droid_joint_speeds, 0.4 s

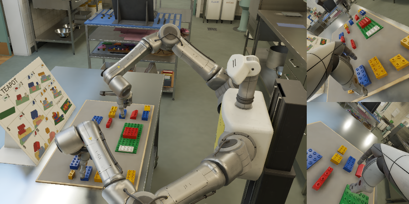R joints 124 39 -122 88 -73 93 -40, 594 -164 924, -1 -7 -100, 9 -99 7, 41, tips 12 11 134, 16 91 136, 7 47 80, -11 43 71. L joints 65 66 -44 102 112 -76 -35, 626 236 905, 0 0 -100, -11 99 0, 63, tips 10 3 134, 16 -105 136, 7 -47 80, -11 -44 71. Torso joints 548. Base. Camera 242 1046 1702, 14 -85 -50, -98 -18 3

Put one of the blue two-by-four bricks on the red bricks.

[-0.13, 0.29, -0.03, 0.01, -0.16, -0.20, -0.22, 0.57, 0.001, -0.021, 0.000, 0.000, 0.017, 0.000, 0.000, 0.002, 0.005, 0.000, 0.000, 0.007, 0.00, 0.00, 0.00, 0.00, 0.00, 0.00, -0.01, 0.40, 0.000, 0.000, 0.000, 0.000, 0.000, 0.000, 0.000, 0.000, 0.000, 0.000, 0.000, 0.000, 0.000, 0.000, 0.000, 0.000]
